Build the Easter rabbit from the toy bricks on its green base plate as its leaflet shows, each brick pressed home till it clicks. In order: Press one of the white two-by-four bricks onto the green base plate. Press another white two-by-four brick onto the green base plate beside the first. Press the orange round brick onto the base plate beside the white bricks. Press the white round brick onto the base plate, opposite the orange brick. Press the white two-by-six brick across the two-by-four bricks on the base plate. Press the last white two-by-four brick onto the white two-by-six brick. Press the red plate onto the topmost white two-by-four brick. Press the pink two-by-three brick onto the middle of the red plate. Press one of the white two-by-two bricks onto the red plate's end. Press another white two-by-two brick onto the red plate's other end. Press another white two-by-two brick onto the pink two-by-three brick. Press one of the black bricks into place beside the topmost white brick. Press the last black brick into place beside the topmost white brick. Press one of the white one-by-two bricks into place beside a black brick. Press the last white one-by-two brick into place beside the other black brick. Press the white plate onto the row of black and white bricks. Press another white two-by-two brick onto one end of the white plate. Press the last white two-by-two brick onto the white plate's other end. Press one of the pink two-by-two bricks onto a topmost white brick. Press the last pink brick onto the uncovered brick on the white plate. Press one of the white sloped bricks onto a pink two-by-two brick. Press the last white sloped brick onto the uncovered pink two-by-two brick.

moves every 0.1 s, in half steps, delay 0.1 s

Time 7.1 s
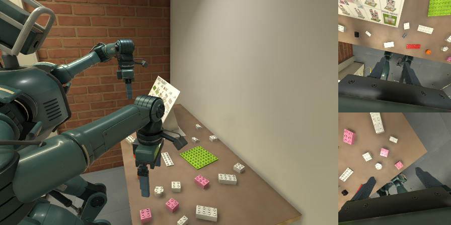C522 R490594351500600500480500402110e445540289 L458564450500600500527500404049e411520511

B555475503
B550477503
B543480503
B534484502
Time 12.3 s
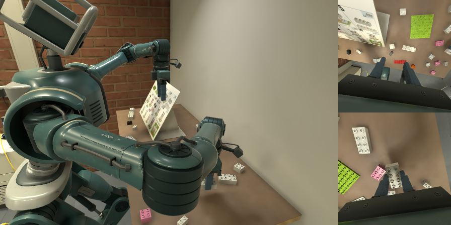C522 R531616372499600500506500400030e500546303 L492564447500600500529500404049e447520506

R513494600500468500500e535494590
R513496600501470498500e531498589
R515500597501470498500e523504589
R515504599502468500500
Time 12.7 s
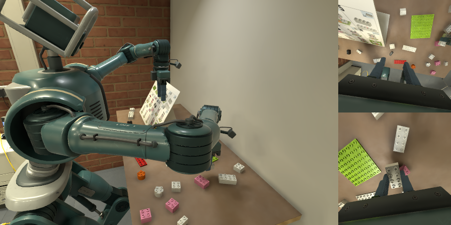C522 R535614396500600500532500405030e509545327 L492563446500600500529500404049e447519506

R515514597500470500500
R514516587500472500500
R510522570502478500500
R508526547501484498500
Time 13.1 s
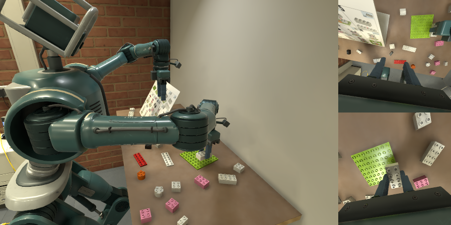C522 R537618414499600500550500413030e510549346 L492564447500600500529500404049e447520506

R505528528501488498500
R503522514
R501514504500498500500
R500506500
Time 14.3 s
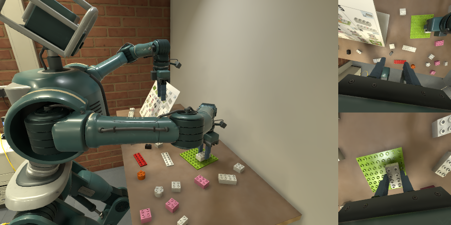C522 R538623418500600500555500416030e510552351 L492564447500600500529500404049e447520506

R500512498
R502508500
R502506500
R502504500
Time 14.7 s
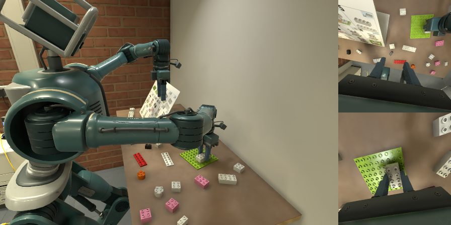C522 R538625418500600499554500416030e510553351 L492564447500600500529500404049e447520506

R502504501
R503502503
R499502502
R497502503
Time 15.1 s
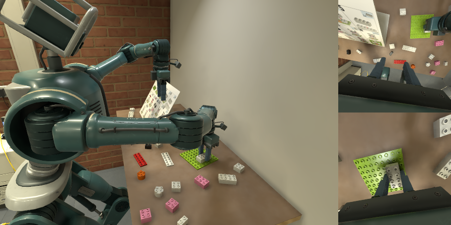C522 R539626418500600499554500416030e509553352 L492564447500600500529500404049e447520506

R496504499
R497504497
R499512496
R502520500
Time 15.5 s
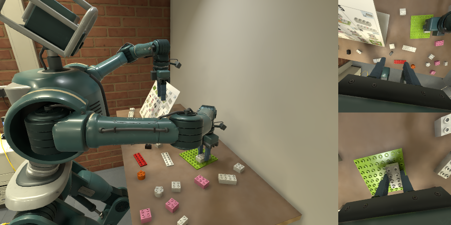C522 R538626418499600500554500416030e509553352 L492564447500600500529500404049e447520506

R502528500
R502534500
R502536500
R501530498
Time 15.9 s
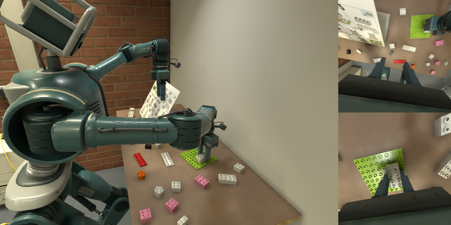C522 R538626418499600500554500416030e509554352 L491563446500600500528500404049e447520506

R501512498
R501502498
R502498500
hold
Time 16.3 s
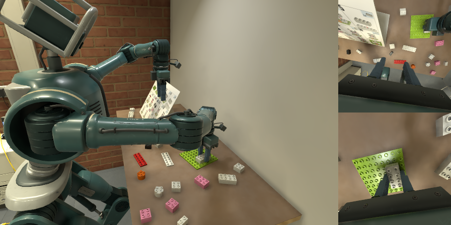C522 R538627418499600499554500416030e509554352 L492564447500600500529500404049e447520506

hold
hold
R500500500500500500510
hold
hold
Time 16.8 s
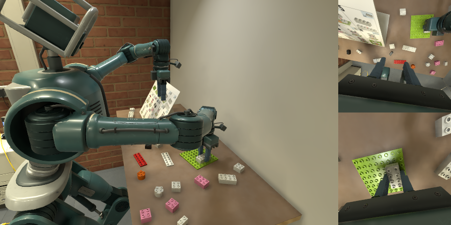C522 R538627418500600499554500416037e509554352 L492564447500600500529500404049e447520506

hold
R500498500
R500486500
R501472498
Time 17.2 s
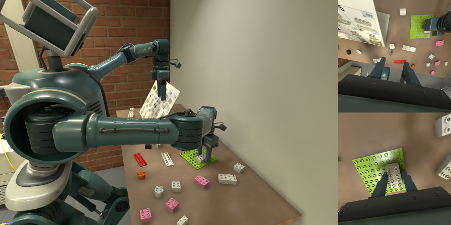C522 R538625418500600499554500416040e509553352 L492564447500600500529500404049e447520506

R504462491500508500500
R508462483500518500508
R519466468500526500500
R526476456500532500500
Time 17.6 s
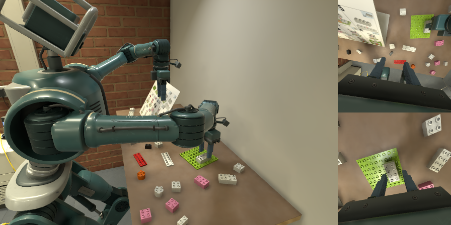C522 R540618415500600499544500410048e510549348 L492564447500600500529500404049e447520506

R530482449502534500500
R530488447502534500500
R531494445500534500500
R531498445500534500500
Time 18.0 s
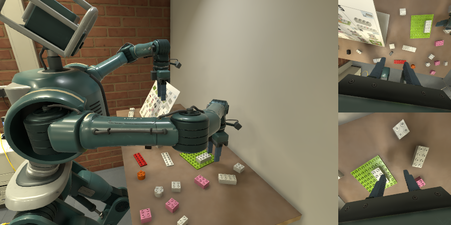C522 R547615403500600500521500402048e510548339 L492564447500600500529500404049e447520506

R533502444500534500500
R532506446500534500500
R527510452500530500500
R523514461500524500500
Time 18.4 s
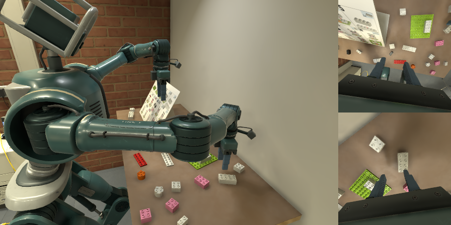C522 R553616392500600500496500400048e510548332 L492564447500600500529500404049e447520506

R516516473500518500500
R510518481500512500500
R506514490500506500500
R503512495
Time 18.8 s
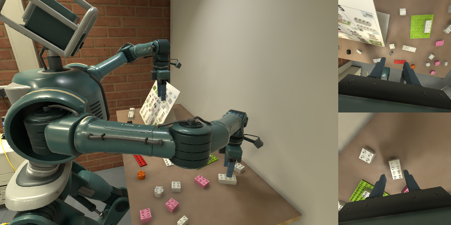C522 R556619388500600501487501401048e509550331 L492564447500600500529500404049e447520506

R502508500
hold
R500502500
hold
hold
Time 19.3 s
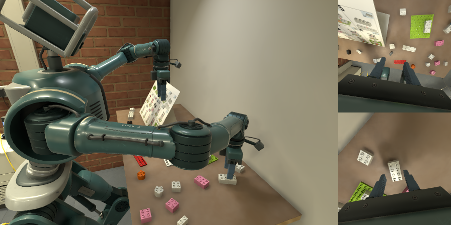C522 R556621388500600500487500401048e509550331 L492564447500600500529500404049e447520506

hold
R500512498
R499524496500502498500
R499532496e500510502
R500530498e501510506
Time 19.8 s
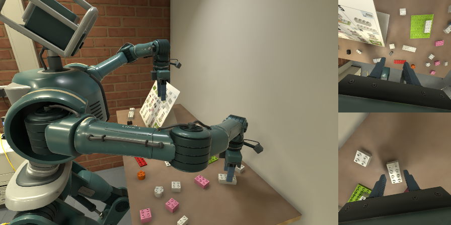C522 R556625387501600500486500401048e509552331 L492564446500600500529500404049e447520506

R500524500e502508508
R500516500
hold
hold
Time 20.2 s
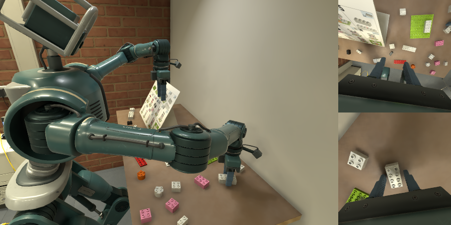C522 R556628387500600500486500401048e509553331 L492564447500600500529500404049e447520506

R500498500500500500472
hold
hold
hold
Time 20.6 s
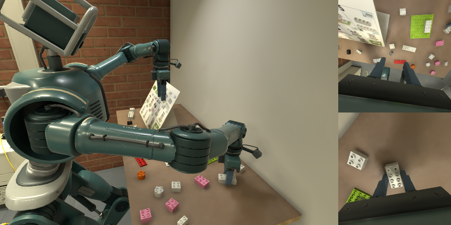C522 R556628387500600500486500401031e509553331 L492564447500600500529500404049e447520506

hold
hold
R500498500
R500486502500498500500
R498470507500492500500
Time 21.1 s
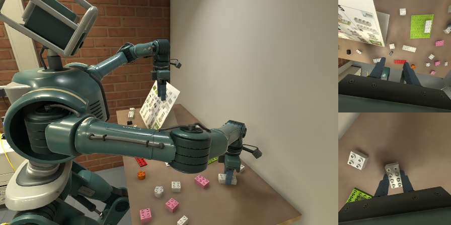C522 R556628387500600500486500401030e509553331 L492564447500600500529500404049e447520506

R487456522500484500500
R473452540500476500500
R461454566500468500500
R451462581498462500500
